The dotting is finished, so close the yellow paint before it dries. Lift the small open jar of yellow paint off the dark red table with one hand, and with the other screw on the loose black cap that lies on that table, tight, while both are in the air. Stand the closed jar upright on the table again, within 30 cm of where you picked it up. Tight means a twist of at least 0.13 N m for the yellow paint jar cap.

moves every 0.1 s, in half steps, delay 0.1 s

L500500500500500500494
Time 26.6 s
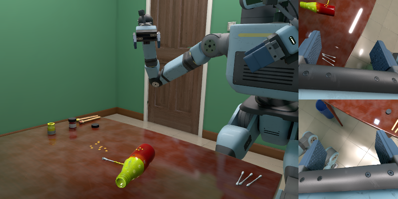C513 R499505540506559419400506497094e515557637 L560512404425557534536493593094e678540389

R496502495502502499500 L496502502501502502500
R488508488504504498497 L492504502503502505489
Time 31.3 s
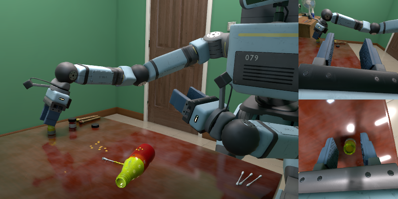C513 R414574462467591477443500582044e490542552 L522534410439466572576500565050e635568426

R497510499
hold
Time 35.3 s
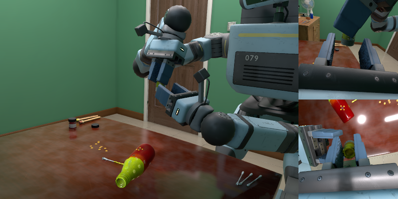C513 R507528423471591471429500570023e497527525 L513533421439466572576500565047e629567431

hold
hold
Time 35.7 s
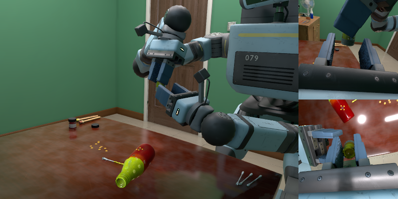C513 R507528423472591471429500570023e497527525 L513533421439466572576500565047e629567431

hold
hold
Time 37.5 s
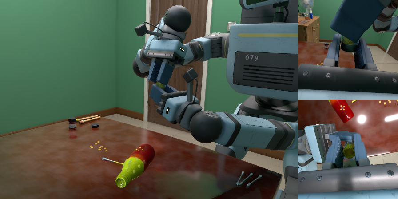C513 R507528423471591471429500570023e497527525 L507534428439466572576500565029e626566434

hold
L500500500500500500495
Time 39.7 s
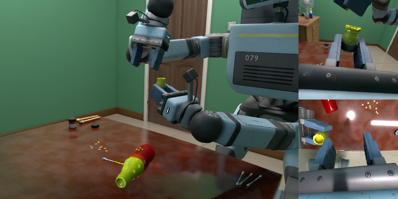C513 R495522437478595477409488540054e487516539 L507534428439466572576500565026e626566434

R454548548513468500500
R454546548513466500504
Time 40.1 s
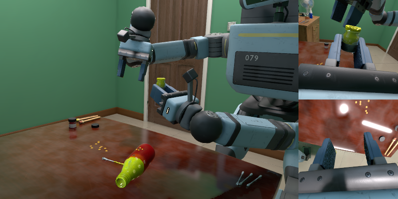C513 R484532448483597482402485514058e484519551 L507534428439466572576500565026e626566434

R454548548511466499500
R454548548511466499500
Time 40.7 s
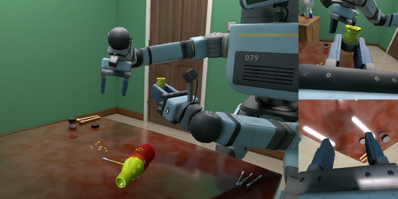C513 R469548464490599489405487473059e481523567 L507534428439466572576500565026e626566434

R454546548510466498500
R456546547508466498505
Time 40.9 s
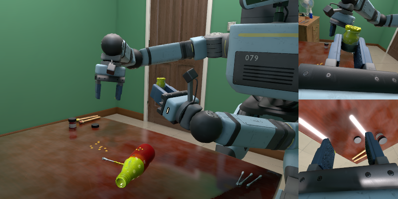C513 R463554470492599492409490460062e481523571 L507534428439466572576500565026e626566434

R458546544507466497500
R462548542509466496500
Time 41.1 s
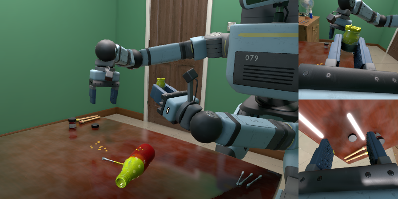C513 R459559474495600493415492448064e481524575 L507534428439466572576500565026e626566434

R465548538509466496500
R469542534506468495500
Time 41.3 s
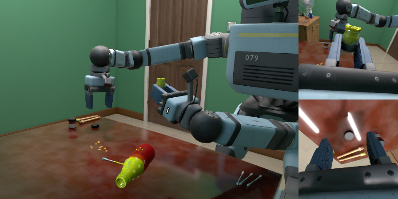C513 R454564479497600497422495437064e481525577 L507534428439466572576500565026e626566434

R474538530505470496500
R480530523505476497500
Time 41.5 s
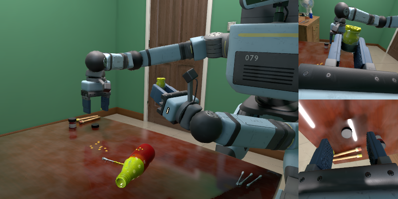C513 R452568482499600498430498428064e481526579 L507534428439466572576500565026e626566434

R485520516504486498500
R493510508502494499500
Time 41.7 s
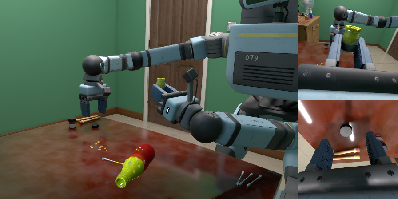C513 R450571484500600500435500424064e481526579 L507534428439466572576500565026e626566434

hold
R500500500
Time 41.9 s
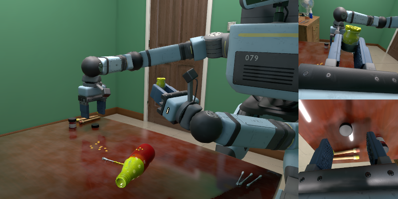C513 R449571484500600500435500424064e481527579 L507534428439466572576500565026e626566434

hold
hold
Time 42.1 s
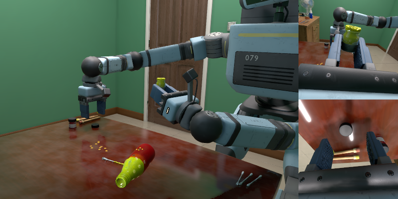C513 R449571484500600500435500424064e481527579 L507534428439466572576500565026e626566434

R502504499500498500486
R502510499500498500479
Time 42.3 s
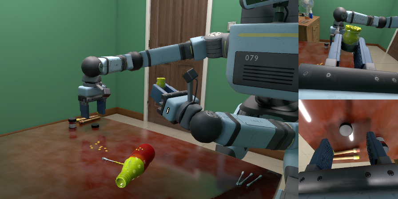C513 R450572484500600500436500423064e482527579 L507534428439466572576500565026e626566434

R504518500500500500500
R506526499500500500494
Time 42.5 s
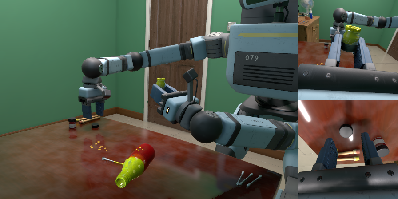C513 R450574484500600500436500423043e482527579 L507534428439466572576500565026e626566434

R506530499
R504530500
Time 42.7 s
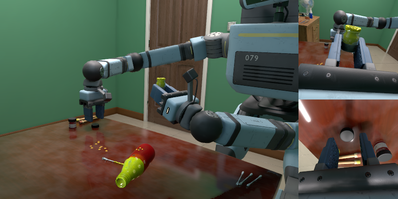C513 R451577484500600500436500423042e482529579 L507534428439466572576500565026e626566434

R503526501
R502520499
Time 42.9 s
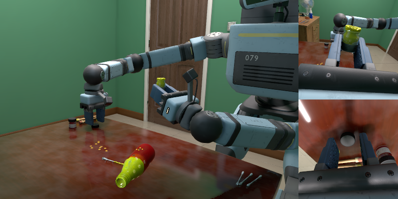C513 R451580484500600500436500423042e482530579 L507534428439466572576500565026e626566434

R502514499
R500508500
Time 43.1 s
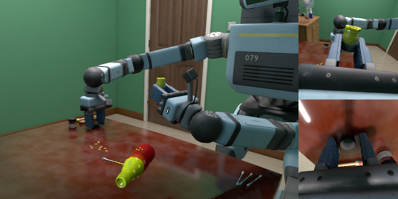C513 R451582484500600500436500423042e482530579 L507534428439466572576500565026e626566434

R500504500
hold
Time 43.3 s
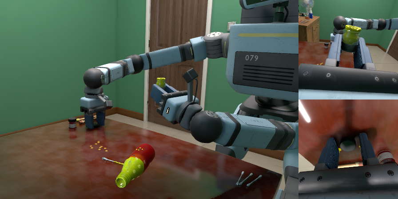C513 R451582484500600500436500423042e482531579 L507534428439466572576500565026e626566434

R500500500500500500460
hold
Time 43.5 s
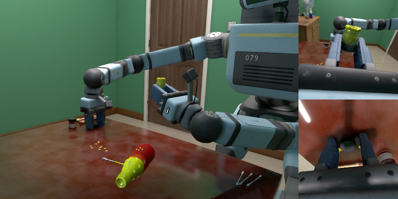C513 R451582484500600500436500423042e482531579 L507534428439466572576500565026e626566434

hold
hold
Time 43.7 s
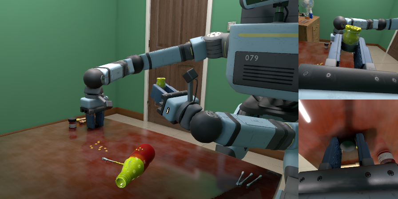C513 R451582484500600500436500423028e482531579 L507534428439466572576500565026e626566434

hold
hold
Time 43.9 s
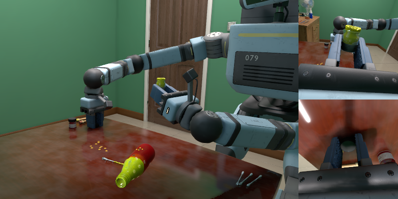C513 R451582484500600500436500423028e482531579 L507534428439466572576500565026e626566434

R500490500500498500500
R500480500500494500500
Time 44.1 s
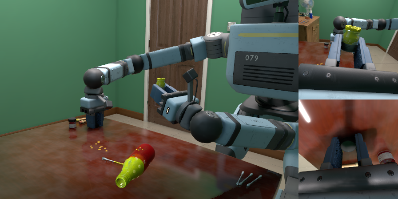C513 R451581484500600500436500423028e482530579 L507534428439466572576500565026e626566434

R504466498500486500500
R506454495500480500500
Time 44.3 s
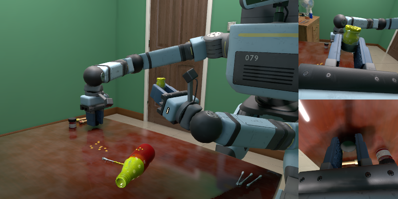C513 R451578484500600500440500420028e482529579 L507534428439466572576500565026e626566434

R510446489500474500500
R516444482500468500500
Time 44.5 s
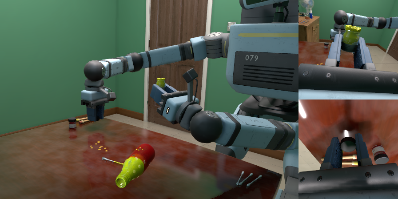C513 R452572483500600500448500414028e481527579 L507534428439466572576500565026e626566434

R525450473500466500500
R531456468500466500500
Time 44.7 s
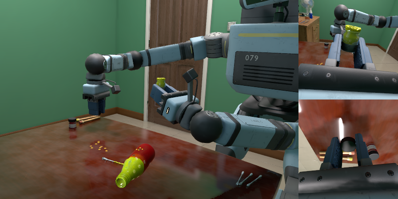C513 R455566480500600500460500408028e481525577 L507534428439466572576500565026e626566434

R533458467500466500500
R534458464500464500500
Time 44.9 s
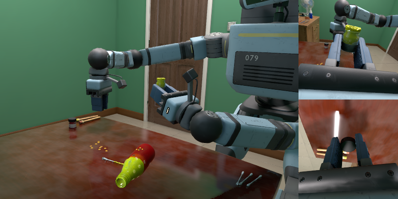C513 R459561476500600500473500404028e481523574 L507534428439466572576500565026e626566434

R534458464500464500500
R534458464500464500500
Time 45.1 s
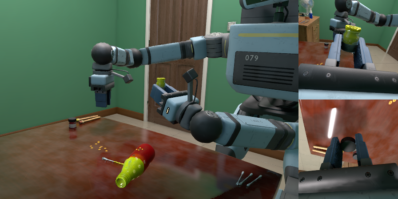C513 R463557472500600500487500401028e481522570 L507534428439466572576500565026e626566434

R532460465502464499500
R534460464500466500500
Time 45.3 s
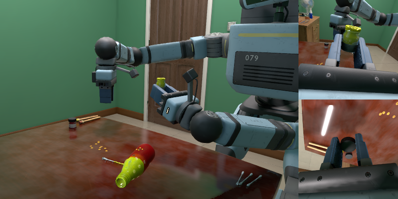C513 R467552469500600500501500400028e481520566 L507534428439466572576500565026e626566434

R534458464500466500500
R534458464500464500500
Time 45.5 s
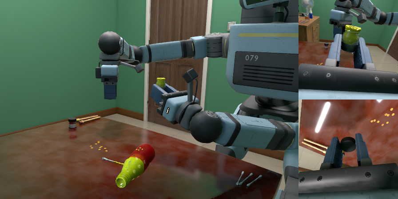C513 R470547465500600500514500401028e481518563 L507534428439466572576500565026e626566434

R532460465500464500500
R533460467500466500500
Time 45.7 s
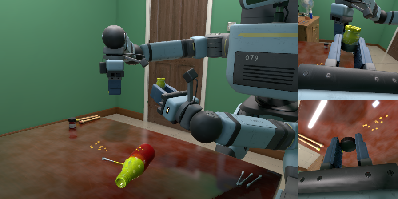C513 R474543461500600500528500404028e482516559 L507534428439466572576500565026e626566434

R535458466500466500500
R534458464500464500500
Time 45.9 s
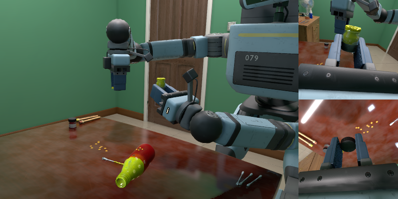C513 R478538457500600500541500409028e482514555 L507534428439466572576500565026e626566434

R534458464500464500500e506462464
R532458465500466500500e506452464
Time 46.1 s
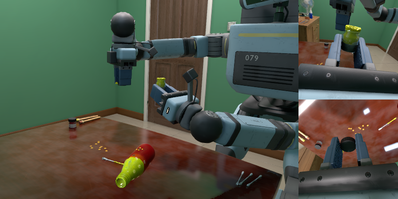C513 R482534453500600500553500415028e483510550 L507534428439466572576500565026e626566434

R534458464499466498500e508462465
R534460464499464498500e510462465 L500500500e500498500
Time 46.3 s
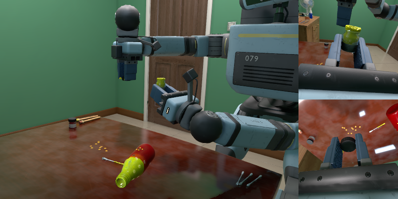C513 R486529449500600500564500423028e484506546 L507534428439466572576500565026e626566434

R532460465500464500500e511456466 Le498496505
R535462466500464500500e514464463
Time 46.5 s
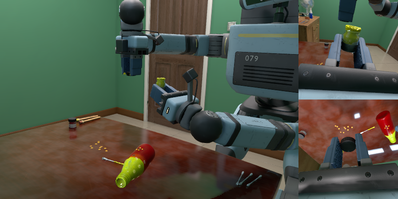C513 R489524445500600500574500433028e485501543 L507534428439466572576500565026e626566435

R534472464500466500500
R536484463500466500500
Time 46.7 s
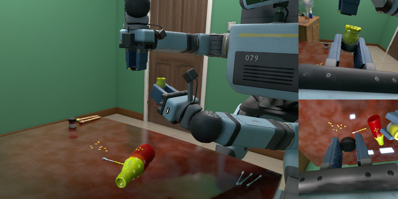C513 R493521441500600500583500444028e487498538 L507534428439466572576500565026e626566435

R536490463500464500500
R536496463498464501500
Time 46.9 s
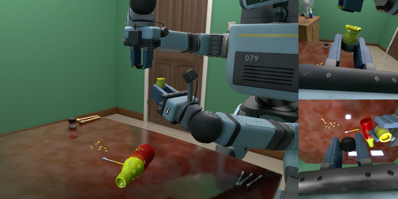C513 R498520437500600500590500456028e489497534 L507534428439466572576500565026e626566435

R535502462498464501500
R535504462500466500500
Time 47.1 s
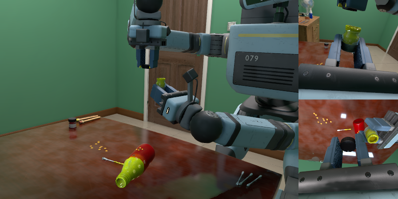C513 R502520433500600500595500469028e491497530 L507534428439466572576500565026e626566435

R532506465500470500500
R529508471500474500500
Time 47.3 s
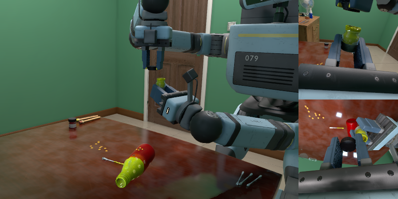C513 R505520429500600500598500480028e493497526 L507534428439466572576500565026e626566435

R523512478500480500500
R515514484500488500500
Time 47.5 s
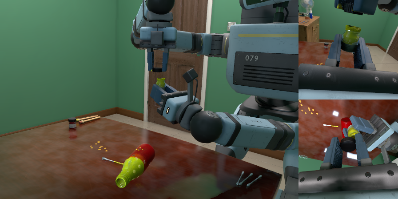C513 R508522427500600500599500488028e495497523 L507534428439466572576500565026e626566435

R507512492500494500500
R503508497
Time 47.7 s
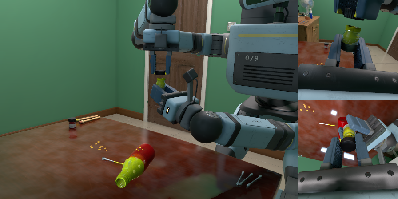C513 R509523426500600500600500491028e495498522 L507534428439466572576500565026e626566435

hold
hold
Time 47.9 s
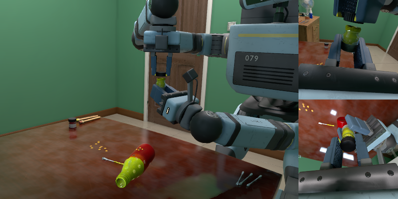C513 R509524425500600500600500491028e495498522 L507534428439466572576500565026e626566435

R500500500
hold
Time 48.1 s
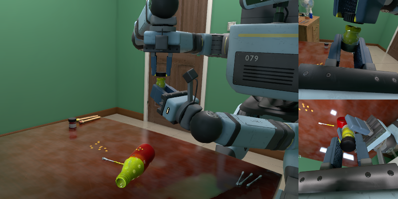C513 R509524425500600500600500491028e495498522 L507534428439466572576500565026e626566435

hold
R501504502
